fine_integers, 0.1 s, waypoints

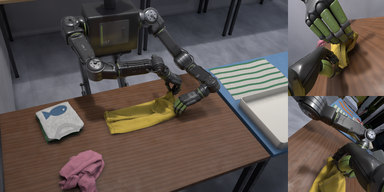R 406 226 91, -1 -1 -100, 8 100 -1, 0, tips 16 42 123, 21 57 125, 5 57 125, -13 52 122, -28 54 110. L 498 236 23, 0 -34 -94, 0 94 -34, 20, tips 15 -30 125, 21 -64 126, 4 -65 125, -12 -64 122, -28 -66 109. Base. Camera 1447 -396 1138, -67 30 -68, 36 93 6
40627,22589,9109,-1197,-31276,178,37,1600,4155,12319,2106,5711,12518,450,5673,12520,-1291,5156,12199,-2780,5395,10963,49842,23625,2328,-9,-30930,5456,1987,1511,-2965,12467,2104,-6426,12561,394,-6479,12549,-1227,-6350,12150,-2797,-6636,10947,0,0,0

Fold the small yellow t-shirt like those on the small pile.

40657,22603,9081,-1193,-31277,175,44,1571,4810,12075,2054,5293,12365,379,5454,12401,-1288,5240,12194,-2767,5426,10963,49777,23372,2192,-18,-30955,5441,1229,1503,-3452,12462,2104,-5987,12556,393,-6132,12548,-1227,-5999,12148,-2789,-6205,10945,0,-28,1
